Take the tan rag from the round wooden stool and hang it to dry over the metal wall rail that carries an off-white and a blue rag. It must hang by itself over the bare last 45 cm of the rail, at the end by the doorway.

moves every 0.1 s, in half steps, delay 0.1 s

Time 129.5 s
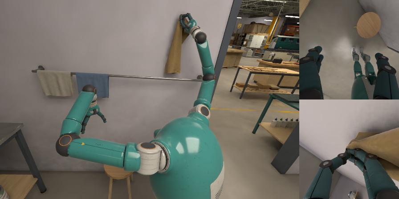C526 R559476540457448574474585546000t500496645i512503647m488503647e618573499 L425639426500600501569500572126t500575645i512426647m488426647e425611358

hold
hold
hold
hold
hold
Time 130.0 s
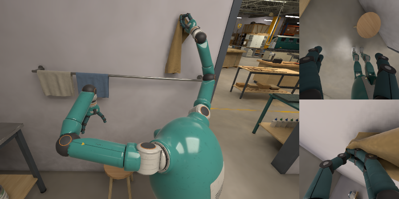C526 R559476540457448574474585546000t500496645i512503647m488503647e618573499 L425639426500600501569500572126t500575645i512426647m488426647e425611358

hold
hold
hold
R500514500496500498500
R500530500492500497500
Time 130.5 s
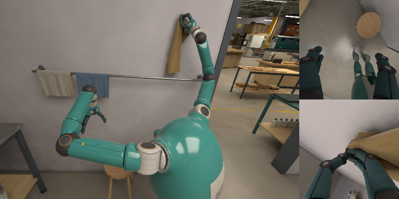C526 R559476540457448574474585546000t500496645i512503647m488503647e618573499 L425639426500600501569500572126t500575645i512426647m488426647e425611358

R500550498487500495500
R500566498485502494500
R500576498483502490500
R500580500481502490500
R500580498479502490500
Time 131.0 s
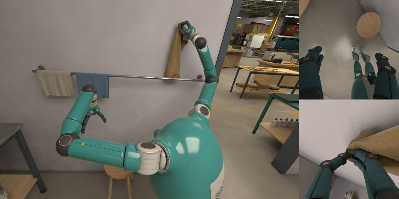C526 R559490540456459580479591535000t500496645i512503647m488503647e624578498 L425639426500600501569500572126t500575645i512426647m488426647e425612358

R498582498479502490500
R498582498479500490500
R498582500479502488500
R500578500481502490500i500479488
R498570500481502492500
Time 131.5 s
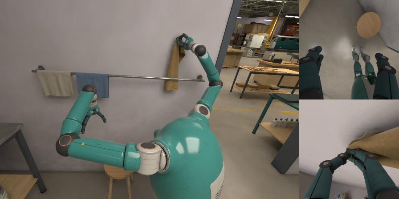C526 R559513540454479586488598517000t500496645i512503647m488503647e632584496 L425639426500600501569500572126t500575645i512426647m488426647e425612358

R498556500485500492500
R500538500489500495500
R500518500
R500506500498500498500
hold
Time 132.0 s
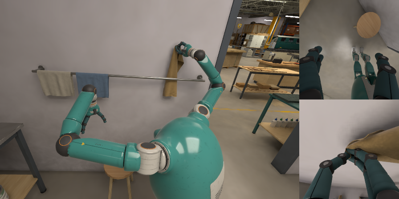C526 R559527540454491588493600506000t500496645i512503647m488503647e636587493 L425639426500600501569500572126t500575645i512426647m488426647e425611358

R500498500
hold
hold
hold
hold
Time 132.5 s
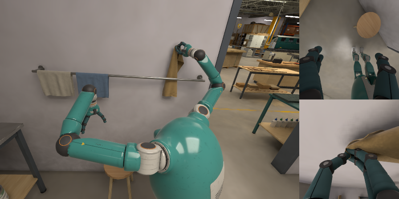C526 R559527540454492588494600506000t500496645i512503647m488503647e636587494 L425639426500600501569500572126t500575645i512426647m488426647e425611358

hold
hold
hold
hold
R500514500496502496500
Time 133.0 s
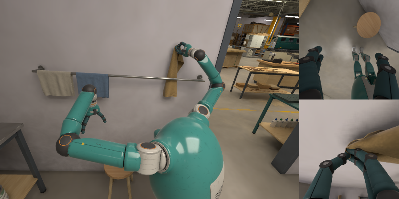C526 R559527540454492588494600506000t500496645i512503647m488503647e636587494 L425639426500600501569500572126t500575645i512426647m488426647e425611358

R502530500489502493500
R504548500483502490500
R506564499476504486500
R506578497470506483500
R505584489468504481500
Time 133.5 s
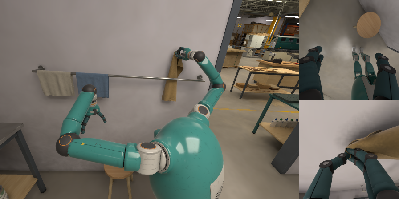C526 R559539539456509590502600491000t500496645i512503647m488503647e637587493 L425639426500600501569500572126t500575645i512426647m488426647e425611358

R503578472466502481500
R503568453466502481500
R503556435466500483500
R502550423466500483500
R502550421466498483500e476478505
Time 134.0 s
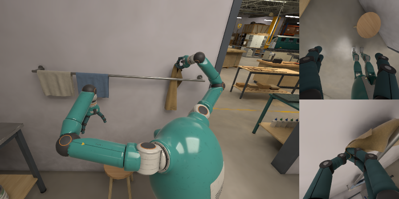C526 R560559527462543582518590461000t500496645i512503646m488503647e636586494 L425639426500600501569500572126t500575645i512426647m488426647e425611358

R500558428466498483500
R502570441468498483500
R500584462468498483500
R499592476468498485500
R499594486470498485500
